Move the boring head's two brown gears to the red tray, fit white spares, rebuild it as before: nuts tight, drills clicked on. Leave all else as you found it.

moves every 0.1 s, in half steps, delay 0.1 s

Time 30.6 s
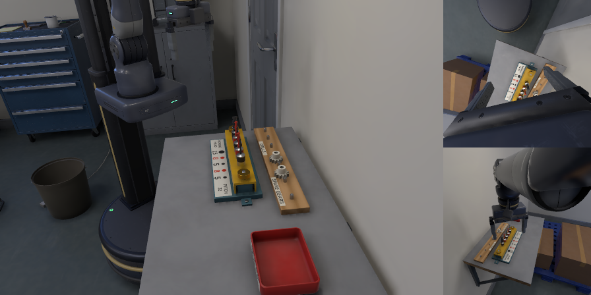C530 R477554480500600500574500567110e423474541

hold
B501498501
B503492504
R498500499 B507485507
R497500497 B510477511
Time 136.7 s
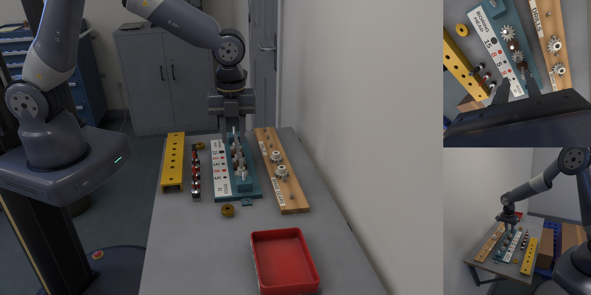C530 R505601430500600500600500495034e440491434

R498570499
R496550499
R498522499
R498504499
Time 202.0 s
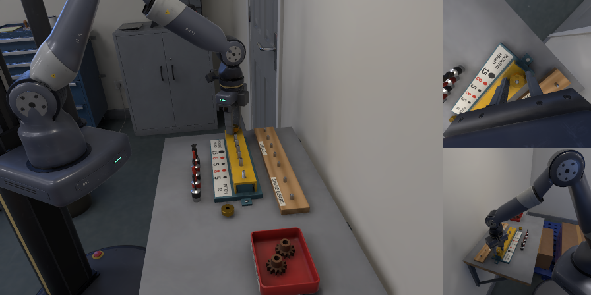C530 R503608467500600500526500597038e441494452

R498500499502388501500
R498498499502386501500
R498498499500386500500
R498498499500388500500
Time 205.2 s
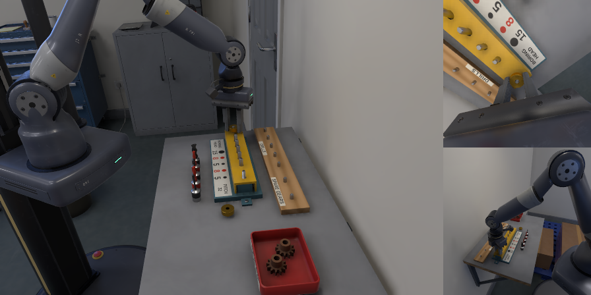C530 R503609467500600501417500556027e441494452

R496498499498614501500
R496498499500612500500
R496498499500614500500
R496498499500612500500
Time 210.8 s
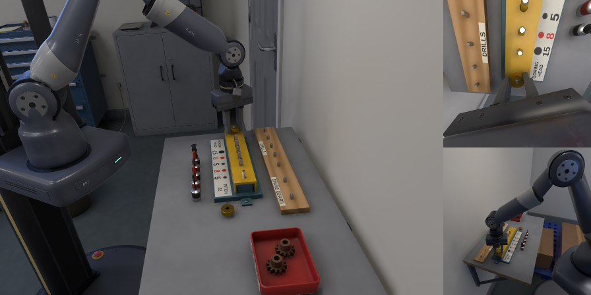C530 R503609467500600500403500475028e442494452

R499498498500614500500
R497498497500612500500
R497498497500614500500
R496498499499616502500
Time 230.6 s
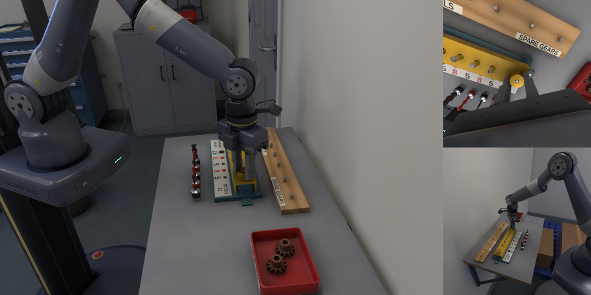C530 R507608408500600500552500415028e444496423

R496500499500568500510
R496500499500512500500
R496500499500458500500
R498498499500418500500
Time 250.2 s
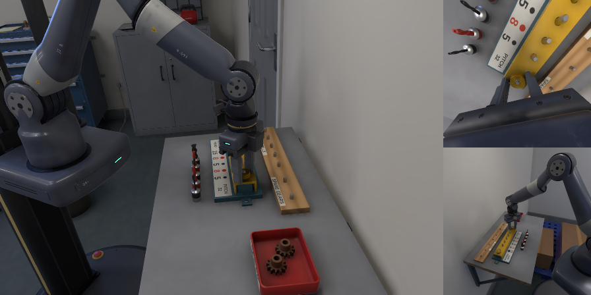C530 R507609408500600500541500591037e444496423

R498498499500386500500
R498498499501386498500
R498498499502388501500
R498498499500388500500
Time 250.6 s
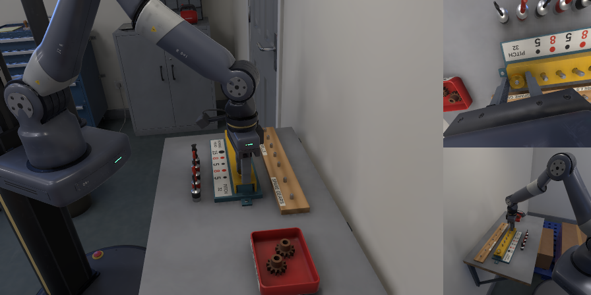C530 R507609408500600500458500591037e444496423

R498500499500388500500
R498498499500386500500
R498498499502386501500
R498498499502386501500
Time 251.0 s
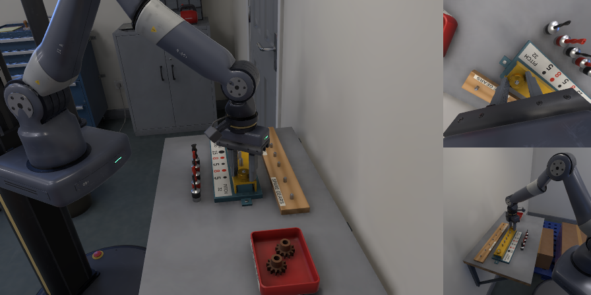C530 R507609408500600500404500529037e444496423

R498500499500386500500
R498498499501388498500
R498498501501390498500
R496498499500406500500
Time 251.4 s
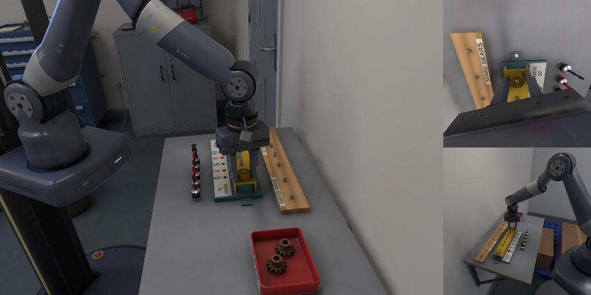C530 R507609408500600500415500447037e444496423

R498498499500432500463
R498498499500488500500
R498500499500544500500
R496500499500586500500
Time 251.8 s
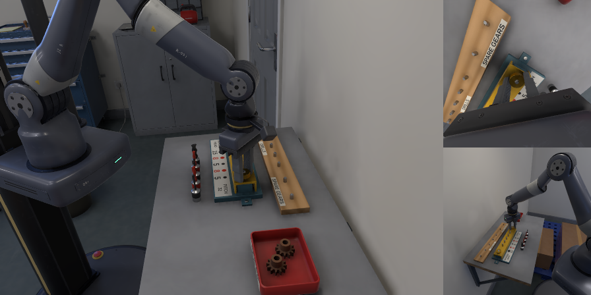C530 R507609408500600500434500425027e444496423

R496500499500608500500
R496500499500618500500
R496500499500620500500
R496500499500616500500
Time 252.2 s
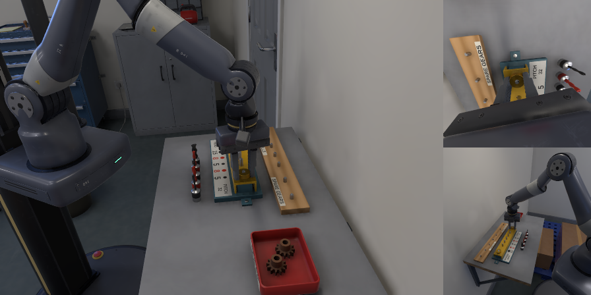C530 R507609408500600500400500495027e444496423

R496500499498616499500
R496500499498618499500
R496500499500620500500
R496500499500618500500
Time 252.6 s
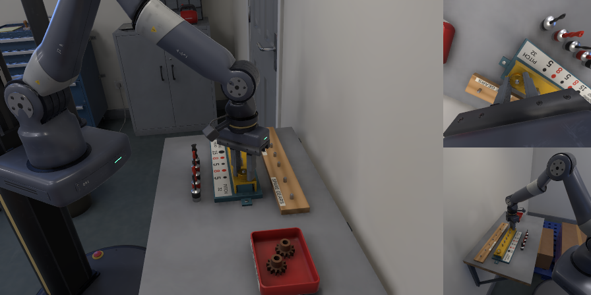C530 R508609408500600500432500574027e444496423

R496500499498614499500
R494500498498598499500
R494500498500576500500
R494500498499544502500
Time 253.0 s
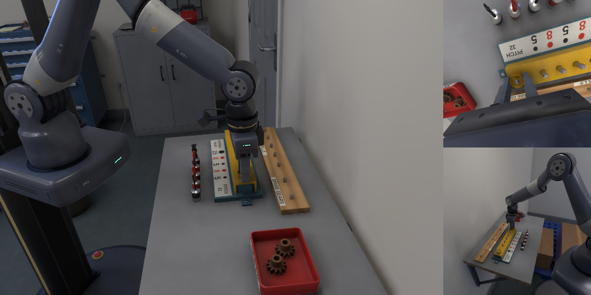C530 R508609408501600500504500600027e444496423

hold
hold
hold
R496500501500528500500
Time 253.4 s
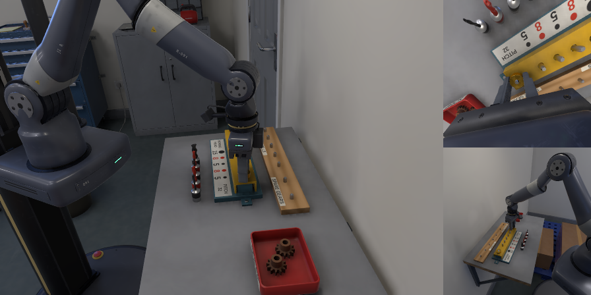C530 R508609408500600500516500599027e444496423

R496500501500554500500
R496500501499564502500
R494500500499566502500
R496500501498566501500
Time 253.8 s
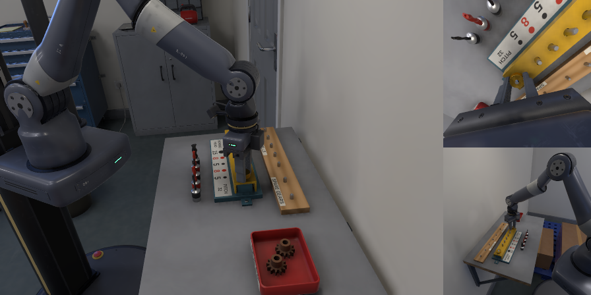C530 R508609408500600500552499586027e444496423

R496500501498568501500
R496500501500566500500
R496500501500566500500
R496500501499566502500
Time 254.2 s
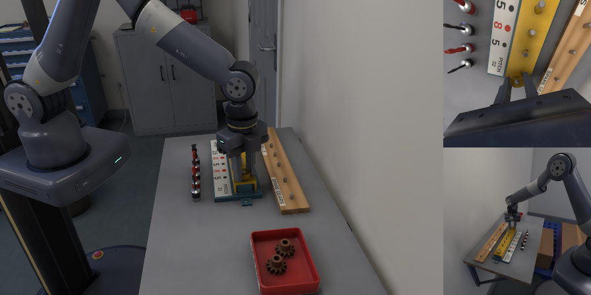C530 R508609408501600500587499550027e444496423

R496498501499566502500
R496498501500566500500
R496498501500564500500
R498498499500494500500
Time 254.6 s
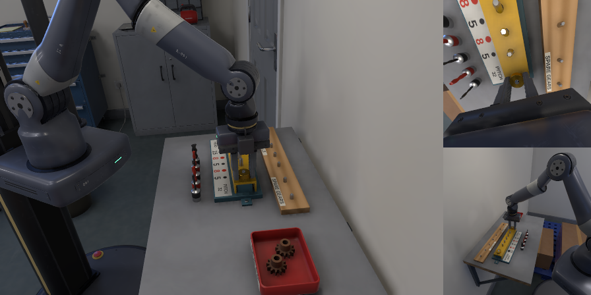C530 R507609408501600500600499504027e444496423

hold
hold
hold
hold
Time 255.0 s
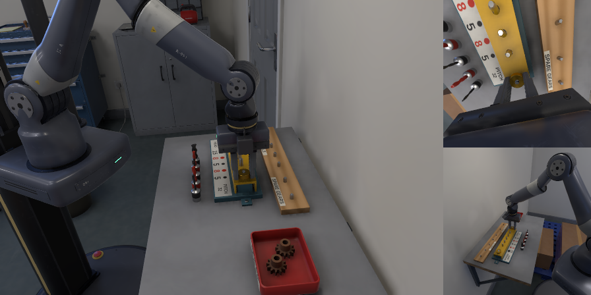C530 R507609408500600500599500511027e444496423

R498498499500506500500
R498498499500516500500
hold
hold
R498498499500506500500
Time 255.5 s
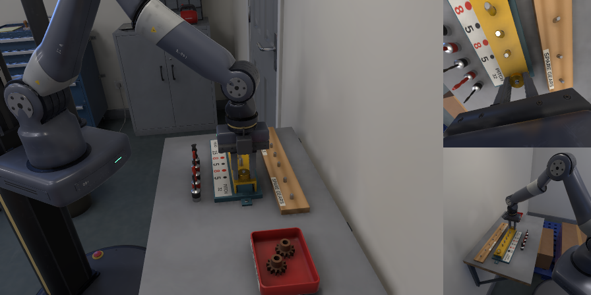C530 R507609408500600500600500505027e444496423

hold
hold
R498498499500504500517
hold
hold
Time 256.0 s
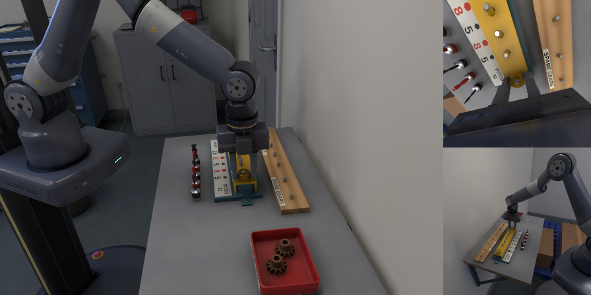C530 R508609408500600500600500504041e444496423

hold
R496494499
R496476499
R496454501500500500493
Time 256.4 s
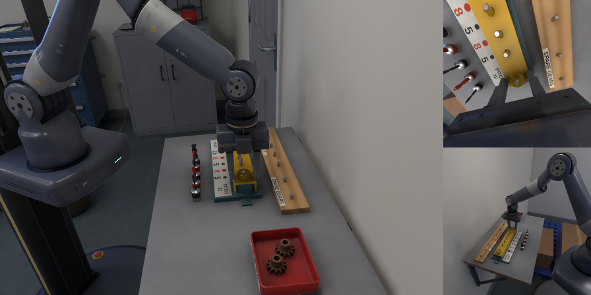C530 R507607408500600500600500503044e443496423

R484436499
R464432494
R436454490500498500500
R414482488500496500500
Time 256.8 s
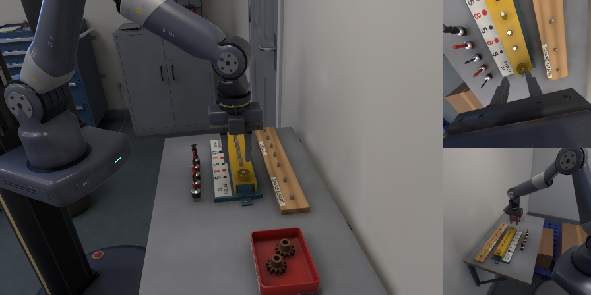C530 R500595407500600500600500504037e433488424

R406508488500494500500
R408520486
R428524490499496502500
R448522493
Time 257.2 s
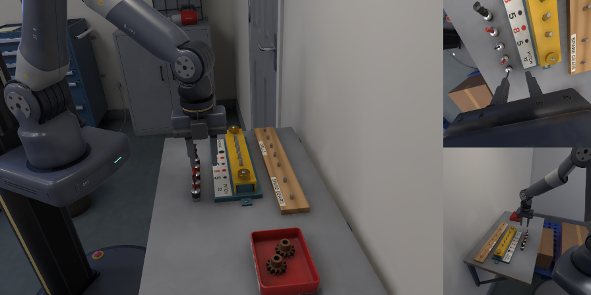C530 R482599404500600500600500507037e424482424

R474514497
hold
R498500499
hold
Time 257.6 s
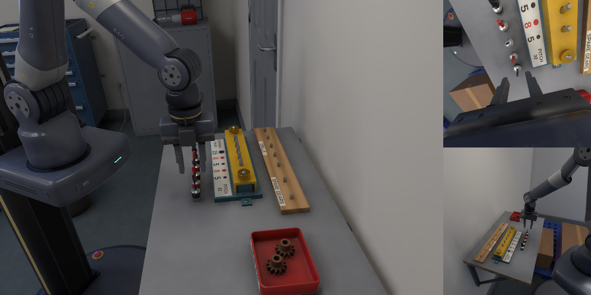C530 R478601404500600500600500508037e423482424

R498502499
R498520499
R498542499501498498500
R500564500
R500574500
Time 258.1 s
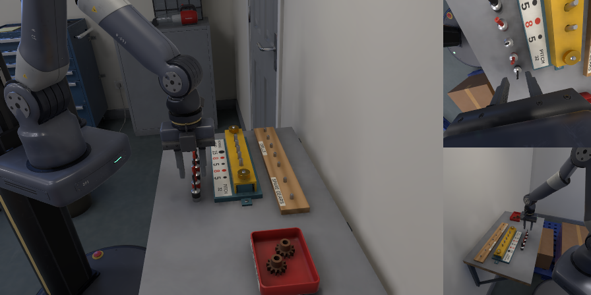C530 R478607404500600500600500509037e428485422

R500566500
R498548499
R498526499
R498510499
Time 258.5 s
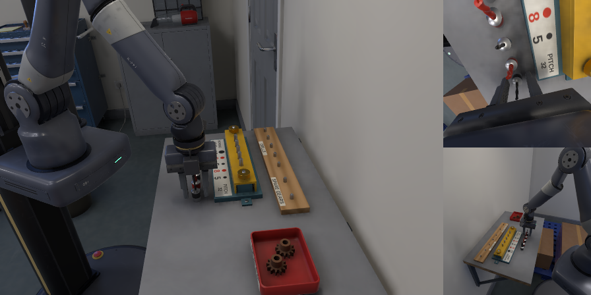C530 R479620404500600500600500509037e436490419

hold
hold
R498498499500500500463
hold
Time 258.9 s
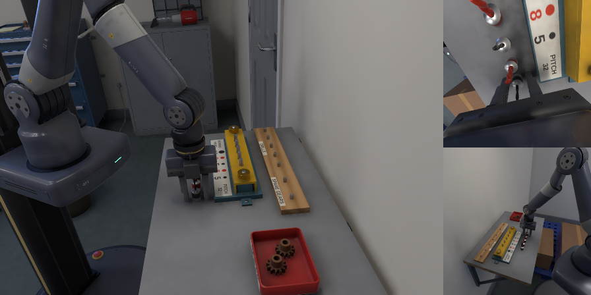C530 R479621404501600500600499509037e436491419

hold
hold
hold
hold
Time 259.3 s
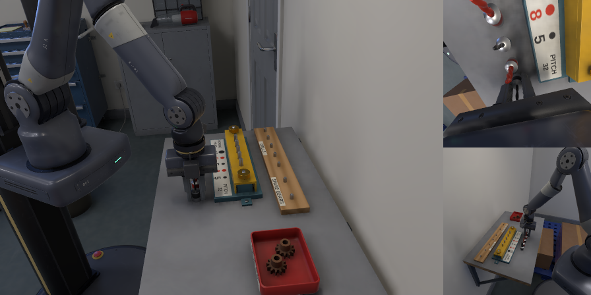C530 R479621404500600500600500509020e436491419

R498496499
R498480499
R498456499
R500430500
R503412503
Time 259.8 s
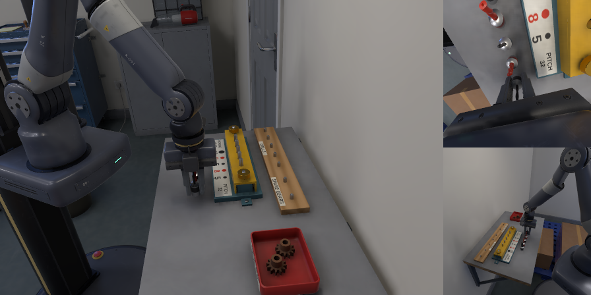C530 R479612404501600500600499509020e430486421

R519414514
R540430526
R562462538
R576490547
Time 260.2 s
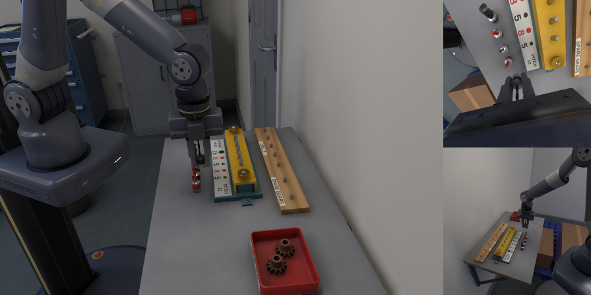C530 R487597409500600500600500509020e426483426

R583508553
R581516552
R561520540
R542520527
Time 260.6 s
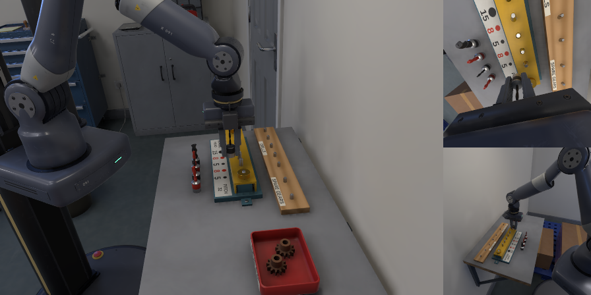C530 R504601420500600500600500509020e438490430

R520512512
hold
R498498499
hold
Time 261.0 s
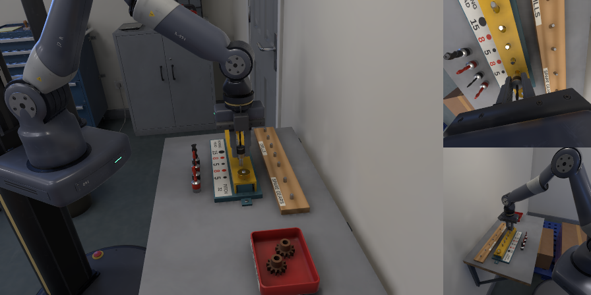C530 R506602422500600500600500509020e440492430

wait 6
R497500497
R497504497500502500500
R498506499
R498508499
R498508499
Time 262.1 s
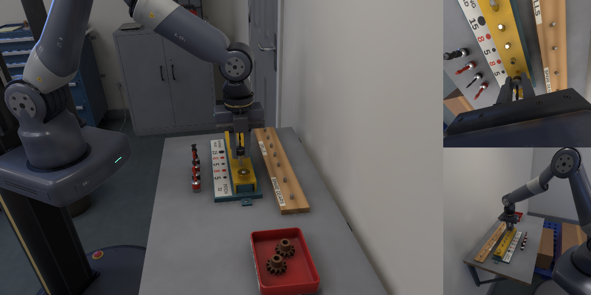C530 R506604421500600500600500508020e441492430

R498510499
R498510499
R496510499
R496508499
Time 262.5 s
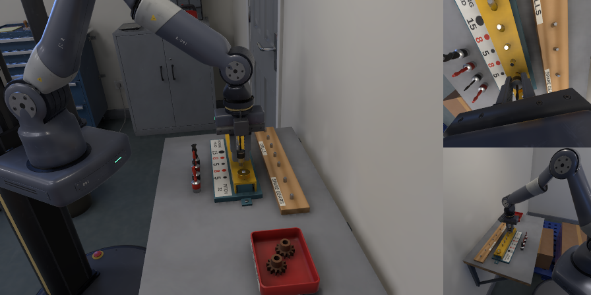C530 R506606422500600500600500508020e442493430

R499508498
R499510498
R499508498
hold
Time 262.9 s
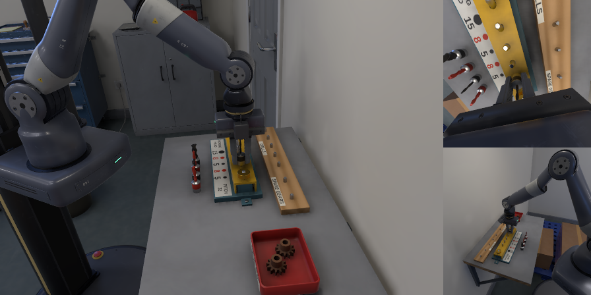C530 R506608422500600500600500508020e443494430

hold
R496508499
R496514499
R496518499
R496524499
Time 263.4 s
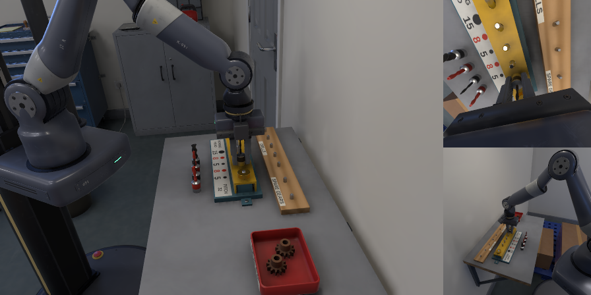C530 R506608422501600500600499508020e443494430

hold
R496520499
R497508497
R497496497
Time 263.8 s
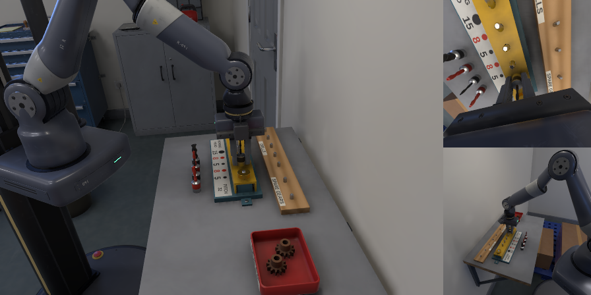C530 R506608422501600500600499508020e443494430

R497494497
hold
hold
R498498499500500500500
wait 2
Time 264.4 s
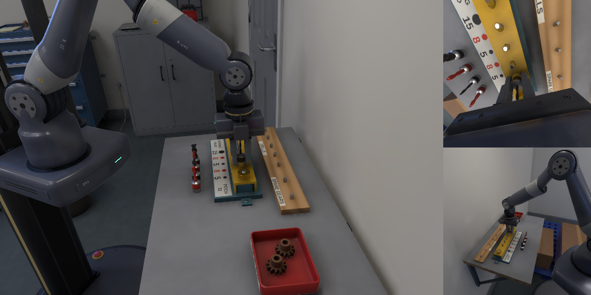C530 R506608422501600500600499508020e443494430

hold
R496498499500500500517
hold
hold
hold
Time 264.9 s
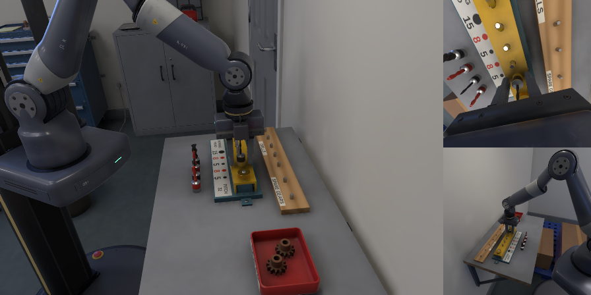C530 R506608422501600500600499508037e443494430

R498488499
R499460498502500501500
R499430498
R499406498
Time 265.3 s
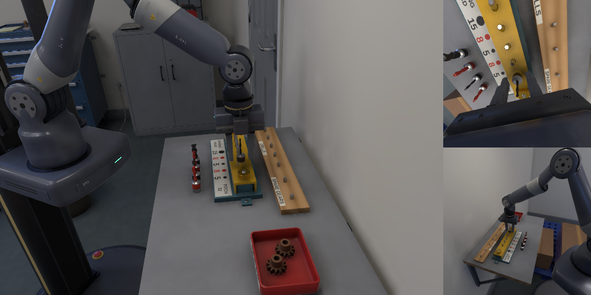C530 R506600421501600501600499508037e439491430

R490404497
R473422492
R451458484
R427504477
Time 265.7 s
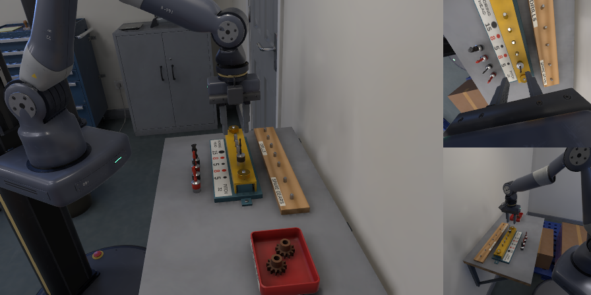C530 R501584420501600500600499508037e428484431

R414540473
R412558473
R420560475
R437554480
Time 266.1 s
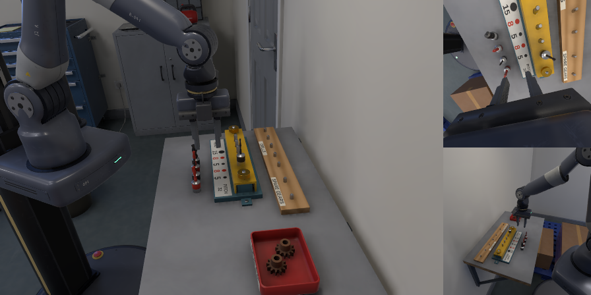C530 R483595414501600501600499508037e422480428

R458540486
R481520494
hold
hold
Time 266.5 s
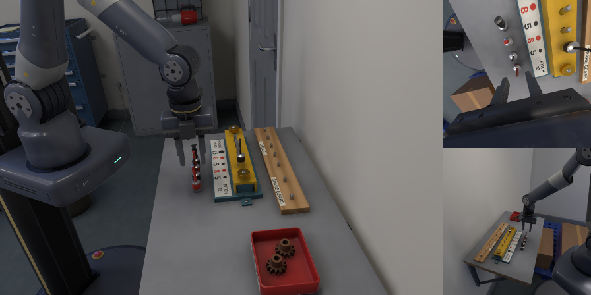C530 R478601413501600500600499508037e422481427

hold
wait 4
R500520500
R500542500
R498564499
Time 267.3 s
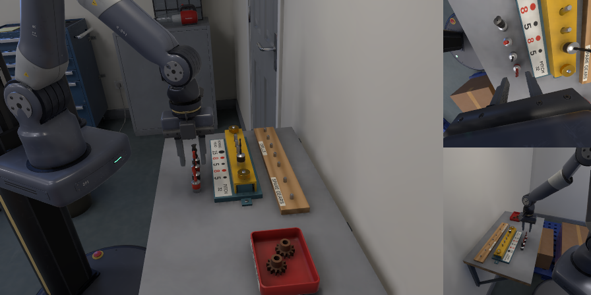C530 R478604413500600500600500508037e425482426

R498576499
R498568499
R498548499
R498526499
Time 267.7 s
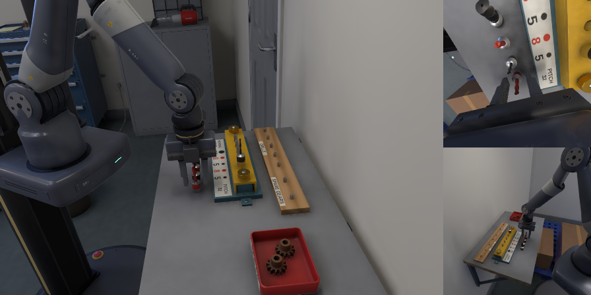C530 R478618413500600500600500508037e435489424

R498510499
hold
hold
R498500499500500500463
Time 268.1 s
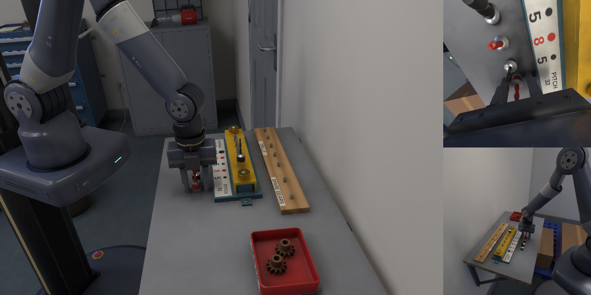C530 R478621413500600500600500508037e436490423

hold
hold
hold
hold
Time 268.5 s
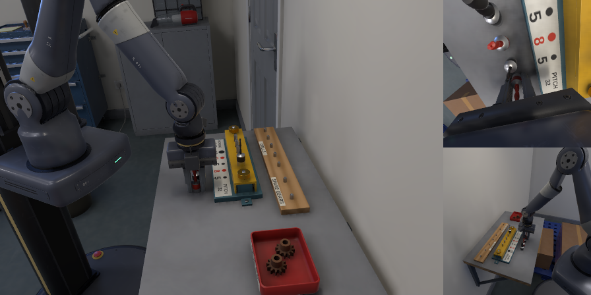C530 R478621413500600500600500508020e436490423

hold
R498486499
R498464499
R501438502
R505412504
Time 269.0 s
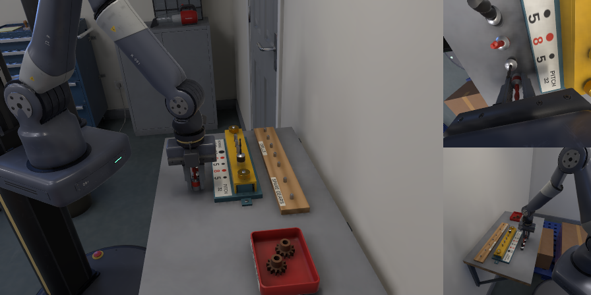C530 R478616413500600500600500508020e431486425

R518404511
R537408523
R557422535499500502500
R571436543
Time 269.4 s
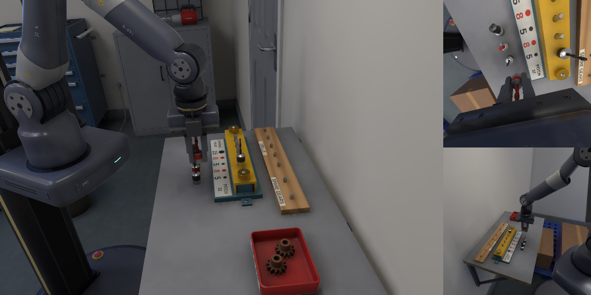C530 R484596416500600500600500508020e423481430

R578454547
R582472548
R568504540
R544544527
